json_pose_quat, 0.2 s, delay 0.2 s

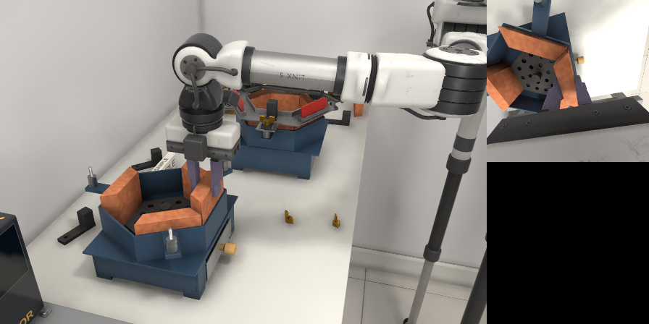R 722 347 947, 1 -2 -100, -99 17 -1, 26. Base. Camera 582 986 1369, 10 -86 -50, -99 -11 0
{"arm": {"position": [0.722, 0.347, 0.947], "rotation": [0.005, 0.644, -0.765, 0.010], "gripper": 0.026}, "base": [0.000, 0.000, 0.000]}

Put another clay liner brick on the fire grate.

{"arm": {"position": [0.719, 0.347, 0.945], "rotation": [0.009, 0.641, -0.768, 0.001], "gripper": 0.000}}
